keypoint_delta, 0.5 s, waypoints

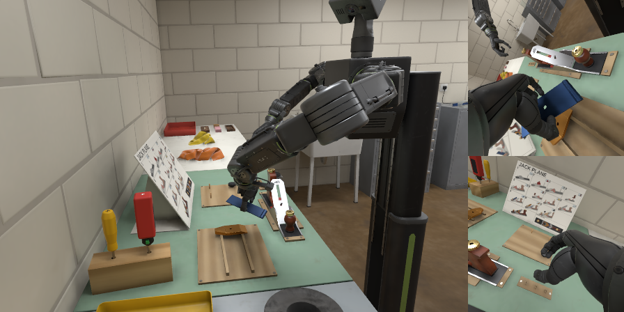R 109 328 1293, 2 93 -37, -100 0 -6, 32, tips 12 17 104, 20 62 105, 5 62 106, -8 34 56, -18 34 49. L 29 400 858, -19 98 10, -35 2 -94, 29, tips 12 -11 92, 13 -67 92, 5 -38 53, -8 -36 47, -18 -35 43. Base. Camera 1357, -1 27 96, 100 3 0

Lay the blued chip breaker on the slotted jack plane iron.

R500500500505500501496500500t499500500i500500500m500500500r500500500l500500499 L533482517488494550494493513t501493498i501507498m500500500r500500500l500500501 B500500500
